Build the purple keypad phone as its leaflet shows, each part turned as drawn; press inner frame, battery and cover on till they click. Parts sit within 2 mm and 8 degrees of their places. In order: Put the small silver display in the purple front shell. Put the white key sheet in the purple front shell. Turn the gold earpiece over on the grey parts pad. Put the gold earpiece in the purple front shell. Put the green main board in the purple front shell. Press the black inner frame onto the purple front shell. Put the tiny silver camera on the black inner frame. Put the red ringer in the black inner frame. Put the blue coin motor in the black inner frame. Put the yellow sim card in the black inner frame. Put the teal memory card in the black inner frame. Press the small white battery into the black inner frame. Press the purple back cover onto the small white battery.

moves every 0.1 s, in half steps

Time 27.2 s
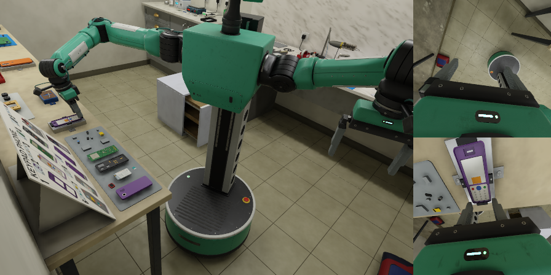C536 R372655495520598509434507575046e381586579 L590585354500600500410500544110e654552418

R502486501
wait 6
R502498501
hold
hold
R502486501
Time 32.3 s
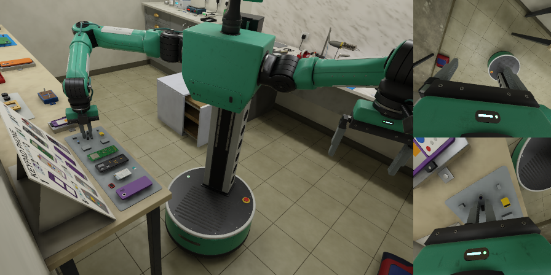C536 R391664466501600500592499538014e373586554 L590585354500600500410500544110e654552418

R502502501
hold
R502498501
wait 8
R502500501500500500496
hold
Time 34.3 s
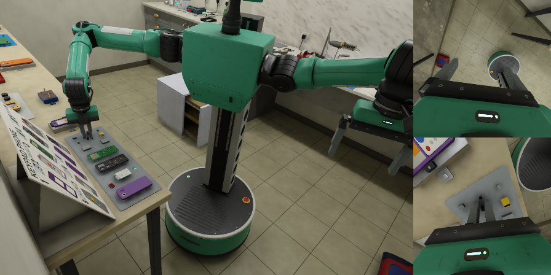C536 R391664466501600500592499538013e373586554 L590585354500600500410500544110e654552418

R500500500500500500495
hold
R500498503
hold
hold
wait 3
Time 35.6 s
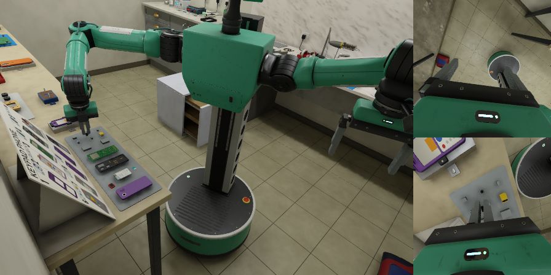C536 R391658464495599512590499545008e372585548 L590585354500600500410500544110e654552418

R501498468542478524500
R503498467542476527500
R503496467541476529500e513490364
R503496472538476529500e518492381
R501498478532480527500e524484393
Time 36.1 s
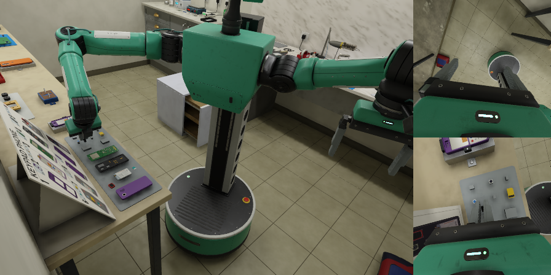C536 R392658456469586540579500561008e373583515 L590585354500600500410500544110e654552418

R501506488523486520500e520484425
R499508494513490512500e515486451
R500510503e508496476
R500504503502498501500
hold
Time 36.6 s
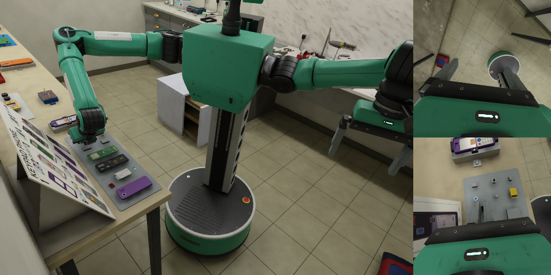C536 R392660454457577547574500567008e376580504 L590585354500600500410500544110e654552418

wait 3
R498498503
hold
R498500503
hold
hold
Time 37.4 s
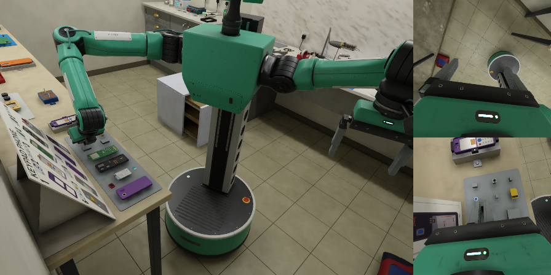C536 R391660454457577547574500567008e376580504 L590585354500600500410500544110e654552418

hold
R503500500
R505502496
R505502496
R504500498
R504498498
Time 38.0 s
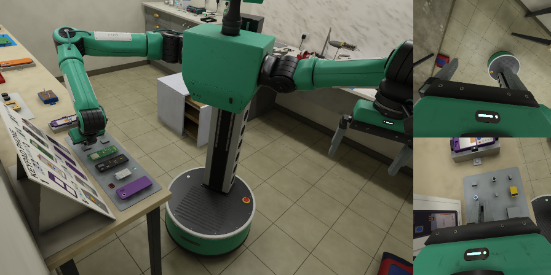C536 R392660454457577547574500567008e376581503 L590585354500600500410500544110e654552418

R505496496
R505496496
R505496496
R506496495
R506496495
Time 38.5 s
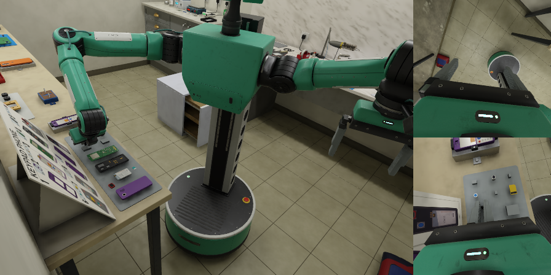C536 R393659452457577547574500567008e377580501 L590585354500600500410500544110e654552418

R505498496
R505500496
R505500496
R505502496
R505502496
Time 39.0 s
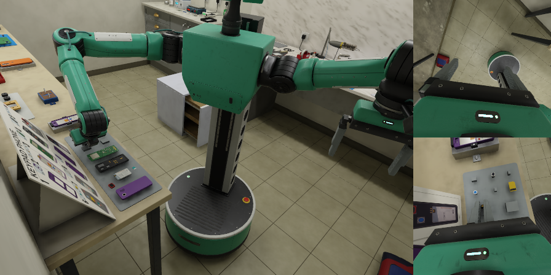C536 R395659451457577547574500567008e378581500 L590585354500600500410500544110e654552418

R506502495
R506500495e505494486
R506500495e507486485
R504500495e508482483
R504500498e508490483
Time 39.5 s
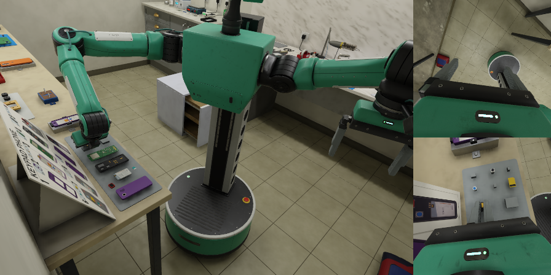C536 R396660449457577547574500567008e379579496 L590586354500600500410500544110e654552418

R504494501e504492491
R505492506
R509492514
R513494522
R518498529
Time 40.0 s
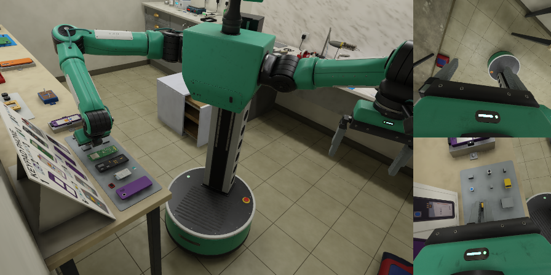C536 R399659451457577547574500567008e379577497 L590586354500600500410500544110e655552418

R518500529
R513504522
R509506514
R504504508
hold
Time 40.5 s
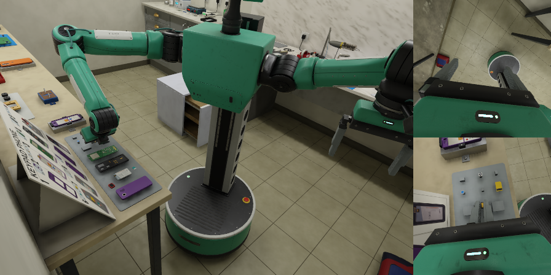C536 R402660455457577547574500567008e378578499 L590586354500600500410500544110e654552418

hold
hold
R500504503
R500508503
R499508502
R500506500
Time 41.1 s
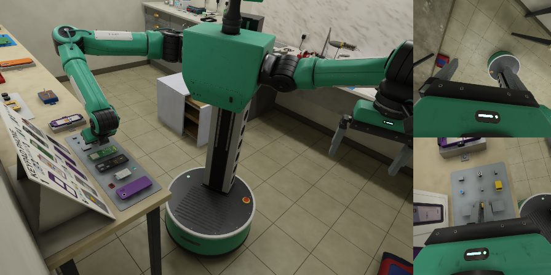C536 R402661456457577547574500567008e378578498 L590586354500600500410500544110e654552418

R500504503
R500504503
hold
R499502502500500500505
hold
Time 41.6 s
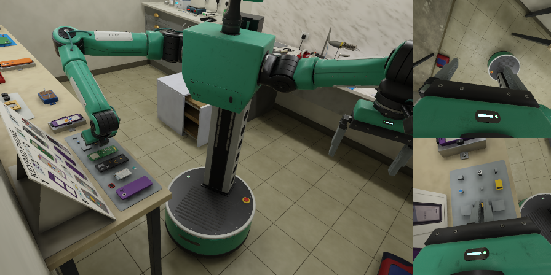C536 R402662455457577547574500567011e378579498 L590585354500600500410500544110e654552418

hold
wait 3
R500496503
R500490503
R500480503
R500474503498498499509
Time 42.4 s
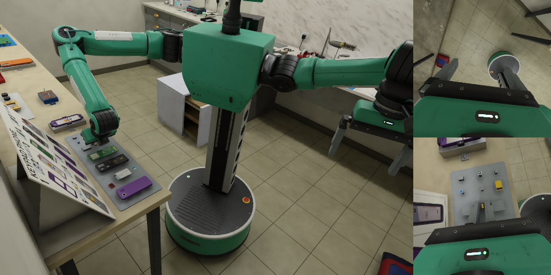C536 R402661456457577547574500567013e378578499 L590586354500600500410500544110e654552418

R500476503495482494500
R500482503490464490500
R499490504486450482500
R501496506485442476500e483486565
R501500506487438475500
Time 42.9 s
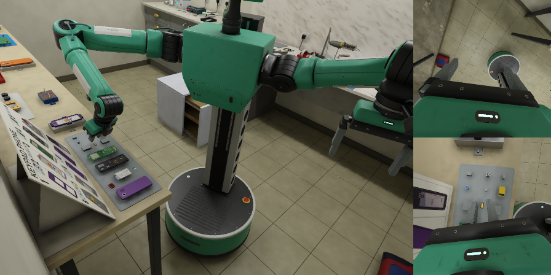C536 R402657456455586525547499588022e374575510 L590585354500600500410500544110e655552418

R502500504489438474500
R502500504493438472500
R502498504496438472500
R502500504499436472500
R502500504503436472500
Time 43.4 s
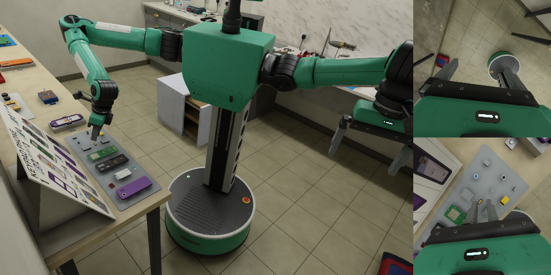C536 R403657456472596498491500600022e371576532 L590585354500600500410500544110e655551418

R502498504506438472500
R503498502508440473500
R503498502511442476500
R500500503513446480500e501496498
R500506503509460484500
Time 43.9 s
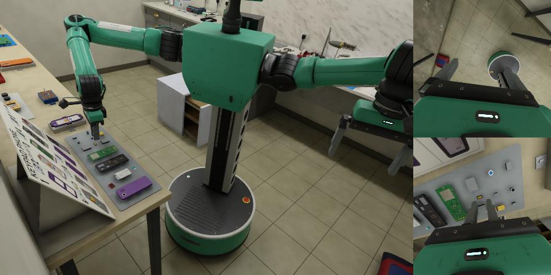C536 R403657457497600497442500581022e371577541 L590585354500600500410500544110e654552418

R502510501506476492500
R500508503502490497500
hold
hold
hold
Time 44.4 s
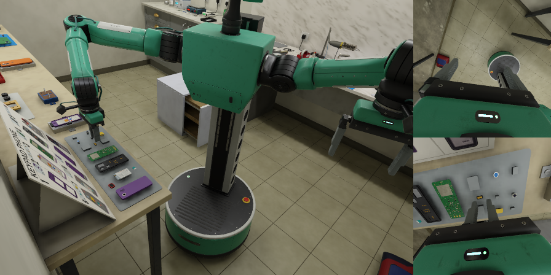C536 R403659457501600499433501574022e371577540 L590585354500600500410500544110e654552418

R504510501
R508520499
R507518498
R503510500500500500500
R500508500
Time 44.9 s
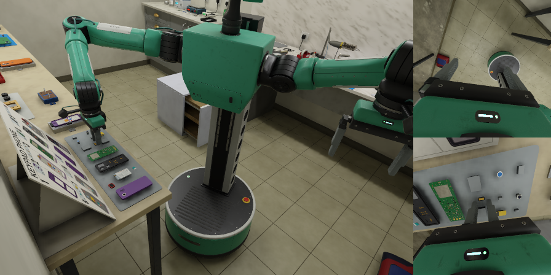C536 R404662456501600500433501574022e371578538 L590586354500600500410500544110e654552418

R500508503
hold
hold
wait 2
R499500502
R499502502
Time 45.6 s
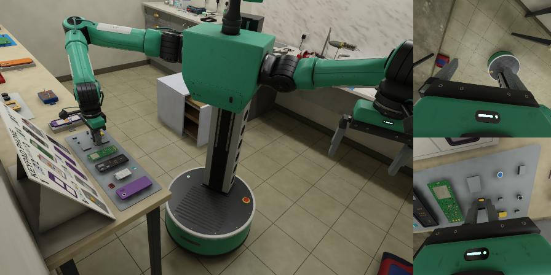C536 R404663456501600500433501574022e371578538 L590585354500600500410500544110e654552418

hold
R502502501
hold
R502502501
R500498503
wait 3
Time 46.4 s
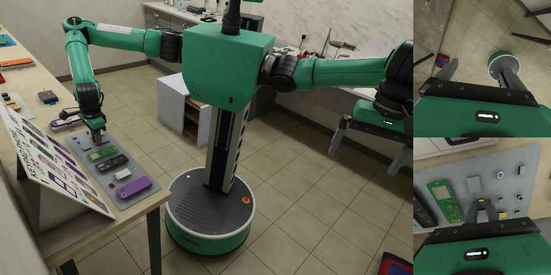C536 R404664456501600500433501574022e371579538 L590585354500600500410500544110e654552418

hold
hold
hold
R500498500500500500495
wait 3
R500500503500500500496
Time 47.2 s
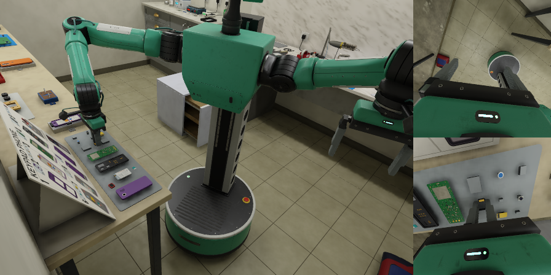C536 R404664456501600500433501574017e371579537 L590585354500600500410500544110e654552418

hold
hold
hold
R500486503
R498470503
R483452509504500495500
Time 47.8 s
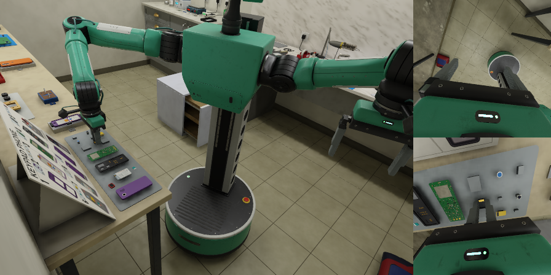C536 R404661456501600500433501574016e371578539 L590586354500600500410500544110e654552418

R465444519510500490500
R441450531512500487500
R425466539514500485500
R413484545515500484500
R409494544515500484500e503502520
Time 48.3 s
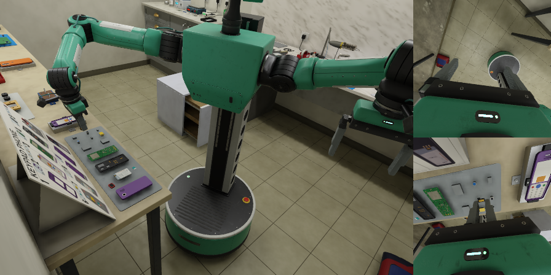C536 R388651464513599510433501574016e372578549 L590585354500600500410500544110e654552418

R408498545515500484500e502500514
R408498545515500484500e500502503
R410500545517498485500e499500492
R414500543515498487500
R431510535514500488500
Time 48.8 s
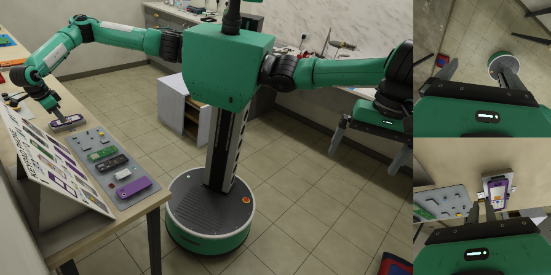C536 R364651476528593523433501574016e372579550 L590585354500600500410500544110e654552418

R447522527512500487500
R468522516510500490500
R484516508506500495500
R496508505
R500502503
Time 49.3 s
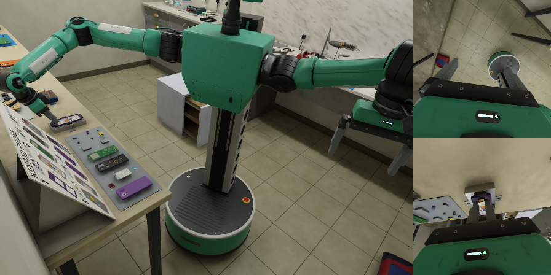C536 R356656480535589530433501574016e371580545 L590585354500600500410500544110e654552418

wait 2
R502498501
hold
R502496501
R504496501
hold
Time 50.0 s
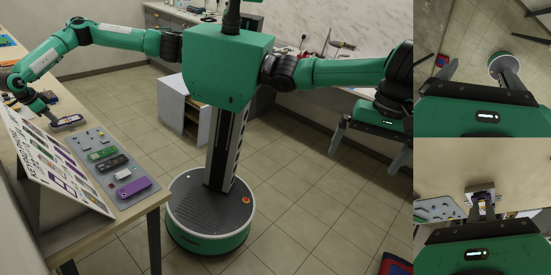C536 R356656480535589530433501574016e371580545 L590585354500600500410500544110e654552418

hold
hold
R502502501503498500500
R502506501
R502506501
R500502503501500498500
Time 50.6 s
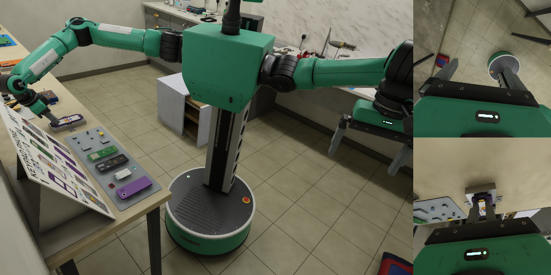C536 R356657479535588532432500574016e371580544 L590585354500600500410500544110e654552418

R500500503
R499500502500500500500
hold
R499498502
R499498502
R499498502
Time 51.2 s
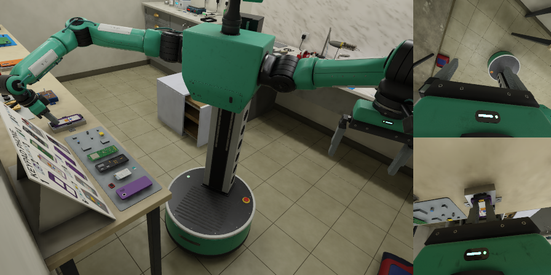C536 R356657480535588532432500574016e371580543 L590585354500600500410500544110e654552418

hold
hold
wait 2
R502498501500500500503
hold
hold
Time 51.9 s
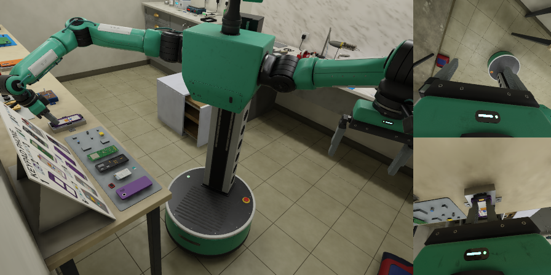C536 R356657480535588532432500574019e371580543 L590585354500600500410500544110e654552418

R500494503
R500490503
R502486501
R502486501
R502488501
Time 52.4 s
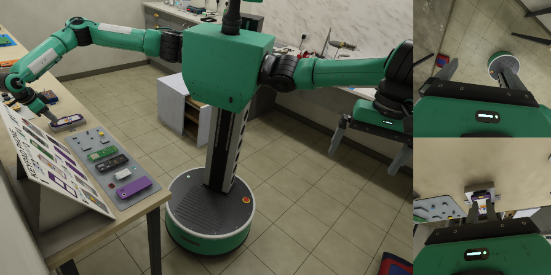C536 R356655480535588532432500574019e371580544 L590585354500600500410500544110e654552418

R502492501500500500506
R502494501
R500496503
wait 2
R502498501
hold
R502496501
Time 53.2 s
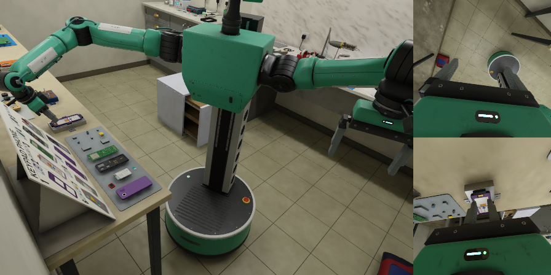C536 R356654480535588532432500574025e371580544 L590585354500600500410500544110e654552418

R502486501
R504478501499500502526
R518482493496500505500
R537490485492500507500
R558496474490500510500e501494508
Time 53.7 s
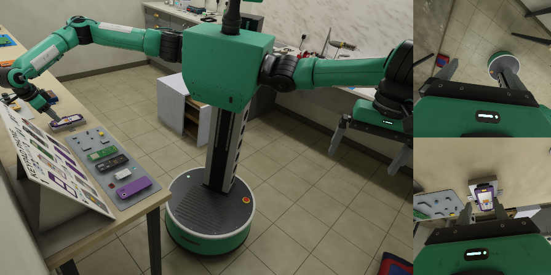C536 R359651478533590530432500574051e372579546 L590585354500600500410500544110e654552418

R574498466489500512500e501494506
R586500460489500512500e501490496
R590500458489500512500
R590498455488502513500
R591498456486502512500
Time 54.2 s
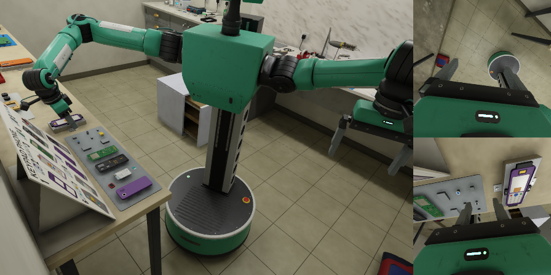C536 R381651467522595520433500574051e372577546 L590585354500600500410500544110e654552418

R591498456487500510500
R591498456487500510500
R591498456487500510500e499482452
R590500458489500512500
R590498458488500513500
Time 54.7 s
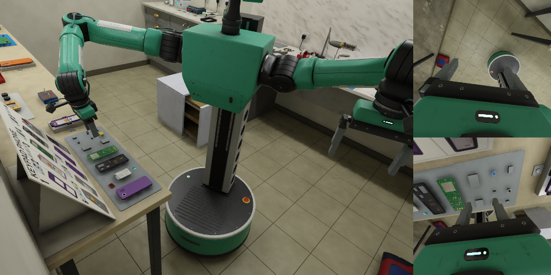C536 R404651455511599510433500574051e371574535 L590585354500600500410500544110e654552418

R586504460486500512500
R570524468487500510500
R553544477490500510500
R531540486492500507500
R515524494495500504500
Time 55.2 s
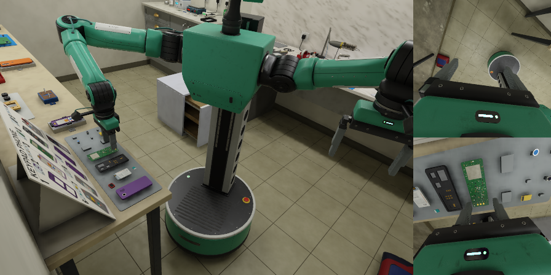C536 R421658447501600501433500574051e372574521 L590586354500600500410500544110e654552418

R506508499
hold
hold
hold
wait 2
R498500503
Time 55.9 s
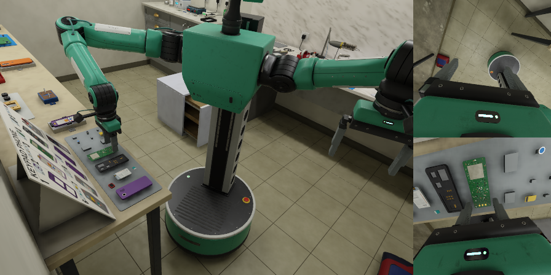C536 R421659446501600500433501574051e373575520 L590585354500600500410500544110e654552418

hold
R498500503
Re502494494
hold
hold
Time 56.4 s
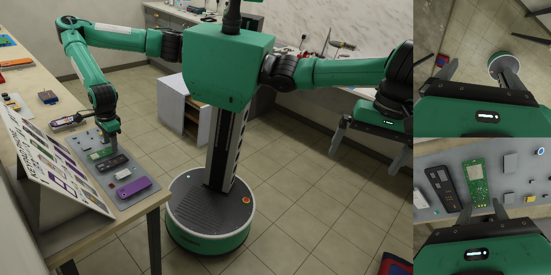C536 R421659446501600500433501574051e373574520 L590585354500600500410500544110e654552418

R502506501
R503514500
R503514500
R502508501
R500504503
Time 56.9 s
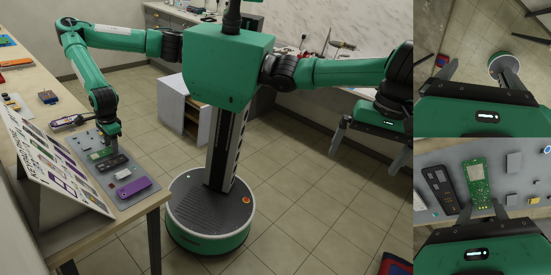C536 R421662446501600500433501574051e373575519 L590586354500600500410500544110e654552418

hold
hold
R500498503500500500494
hold
hold
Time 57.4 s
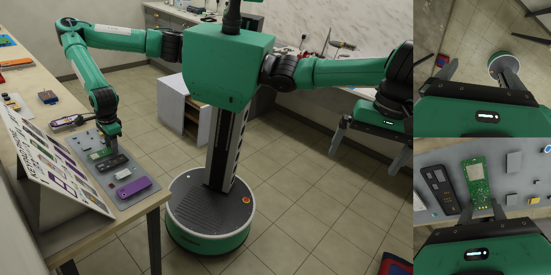C536 R422662446501600500433501574045e373575519 L590585354500600500410500544110e654552418

hold
R500500500498500499490
hold
hold
hold
R499486502
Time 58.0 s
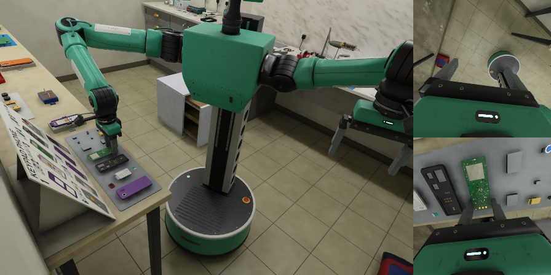C536 R422662446501600499433501574043e373576519 L590586354500600500410500544110e654552418

R496470505500500500504
R485452516
R469446531
R448458548
R432478564501500498500
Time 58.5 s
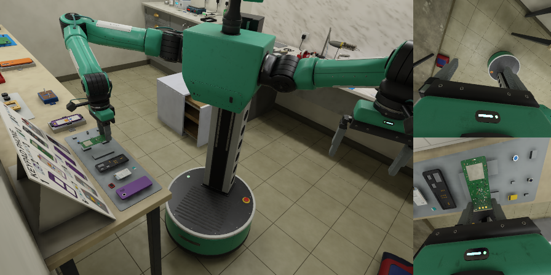C536 R413651453502600499433502574043e371574531 L590586354500600500410500544110e654552418

R423492572502500497500e501516604
R419498574e506520608
R417498575501500498500
R417498575501500498500
R417500575501500498500
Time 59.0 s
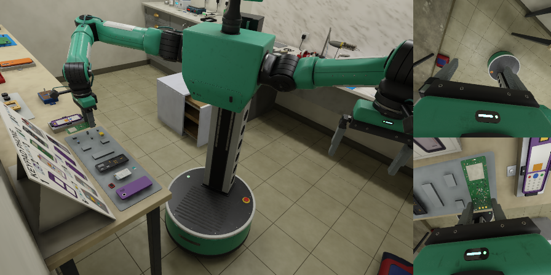C536 R392651472504600500433503574043e374580560 L590585354500600500410500544110e654552418

R417500575501500498500
R419498574501500498500
R424500570
R438510556501500498500e522522544
R452520544e517518528
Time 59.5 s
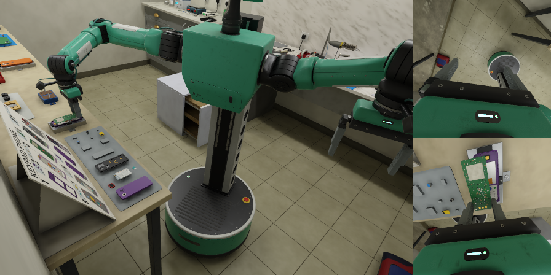C536 R373653490507600500433504574043e381587580 L590585354500600500410500544110e654552418

R471520525e508512513
R485514513
hold
hold
hold
R502500501
